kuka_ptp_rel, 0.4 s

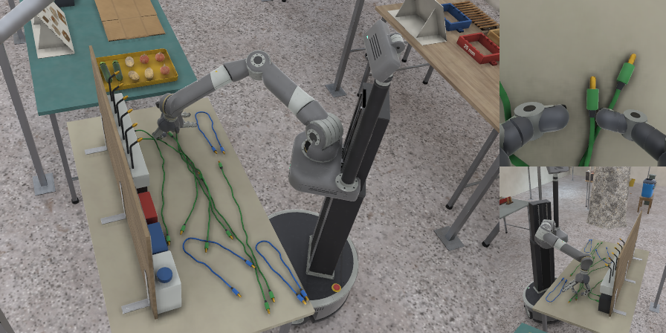R joints 40 72 64 84 114 -86 21, 737 -120 837, 17 -34 -93, -68 -72 14, 26, tips 0 -26 158, 30 125 157, 0 23 160, -30 125 157. Torso joints 741. Base. Camera 231 1498 2454, 5 -68 -73, -98 -17 9

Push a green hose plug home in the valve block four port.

PTP_REL {A1 1.20, A2 1.27, A3 -0.14, A4 0.99, A5 -2.20, A6 -0.37, A7 -0.27}
